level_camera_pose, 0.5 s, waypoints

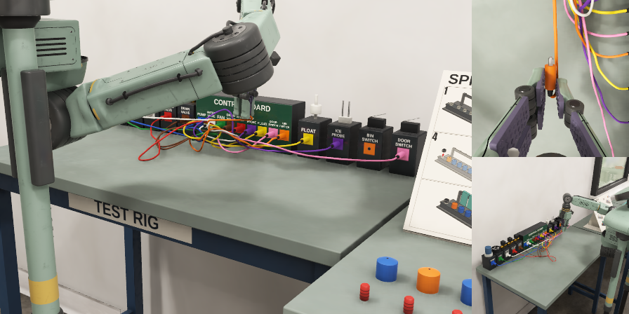R 26 252 1337, -5 100 5, 75 1 67, 12. Base. Camera 394, 0 26 96, 100 -1 0
R506563584495600505575501567012 B500500500

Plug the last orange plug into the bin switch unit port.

R536568577500600506600500507007 B499500500
